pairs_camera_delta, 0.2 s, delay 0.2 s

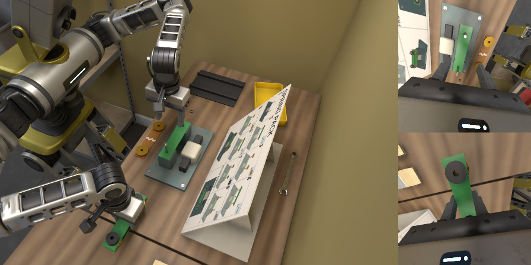R -192 232 787, -2 63 78, -92 -32 23, 35. L -85 -40 874, -2 63 77, -92 -32 23, 60. Base. Camera 823, 2 -63 -78

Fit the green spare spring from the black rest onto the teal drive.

R: position x=+0 y=-1 z=-1 rotation rx=+0.0 ry=+0.0 rz=+0.0 grip=-10 | L: position x=-62 y=+1 z=-3 rotation rx=+0.0 ry=+0.1 rz=+0.0 | base forward=+0 left=+0 turn_left=+0.0
